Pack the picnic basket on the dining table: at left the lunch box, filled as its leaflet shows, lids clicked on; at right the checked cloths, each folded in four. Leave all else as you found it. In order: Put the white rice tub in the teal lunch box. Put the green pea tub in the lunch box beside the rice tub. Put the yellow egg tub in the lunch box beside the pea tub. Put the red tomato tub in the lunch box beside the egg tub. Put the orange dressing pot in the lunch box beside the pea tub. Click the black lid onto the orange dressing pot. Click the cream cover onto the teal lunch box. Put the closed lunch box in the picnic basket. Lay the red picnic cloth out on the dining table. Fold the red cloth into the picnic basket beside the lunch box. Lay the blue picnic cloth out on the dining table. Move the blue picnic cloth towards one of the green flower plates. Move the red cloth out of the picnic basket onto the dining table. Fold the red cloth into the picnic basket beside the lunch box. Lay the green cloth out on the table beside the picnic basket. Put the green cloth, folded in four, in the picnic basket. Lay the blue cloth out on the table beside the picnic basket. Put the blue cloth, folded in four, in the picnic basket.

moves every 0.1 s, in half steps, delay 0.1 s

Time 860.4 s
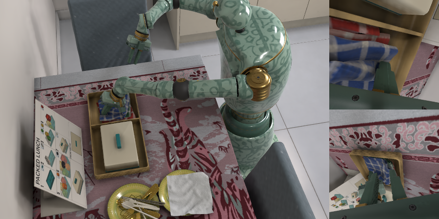C552 R457869612465582455587546517022e511839699 L422900559446584490418445484000e517834540

hold
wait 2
L503500495
L504500491
L503498486
L503498486
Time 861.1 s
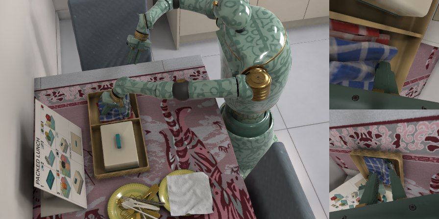C552 R457869612465582455587546517022e511839699 L423900558446584490418445484000e517833537

L502500488
L502500488
L504500489
L504498489
L502500488
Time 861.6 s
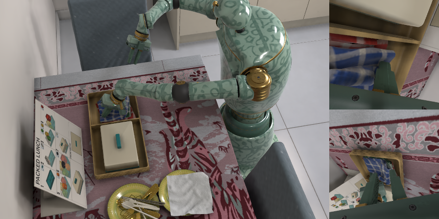C552 R457869612465582455587546517022e511839699 L423900555446584490418445484000e517832533

L502500490
L503500495
hold
hold
hold
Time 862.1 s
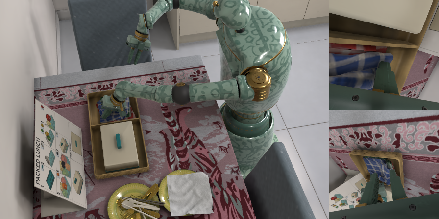C552 R457869612465582455587546517022e511839699 L424900553447584490418446484000e517831532

L501500496
L502500492
L502500488500498500500
L502500488
L502500488
L502500490
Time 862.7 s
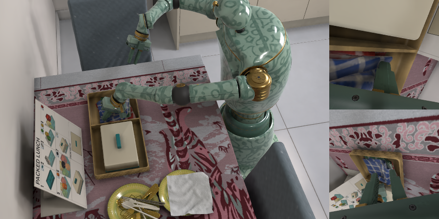C552 R457869612465582455587546517022e511839699 L424901550447584489418446483000e517831529

hold
hold
hold
R489506494497498497497
R476512487493498494493
R461520482491496492500
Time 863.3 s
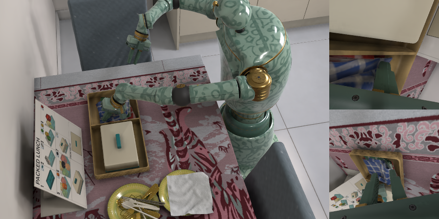C552 R455870611467582453587545517015e510840697 L424901550447584489418446483000e517831529

R450526477488496491495
R446528474486496491500
R447530472486494489500
R451528471488494489500
R456526468488496491500
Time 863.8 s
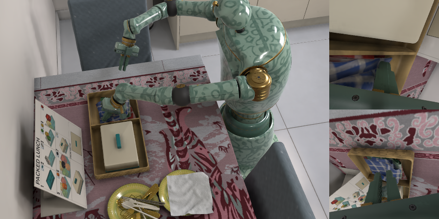C552 R442878605478579443591538517010e504846686 L424901550447584489418446483000e517831529

R464524466487498493500
R471524463489498494496
R475524464491498494500
R475524464491500494495
R475522462489500494500
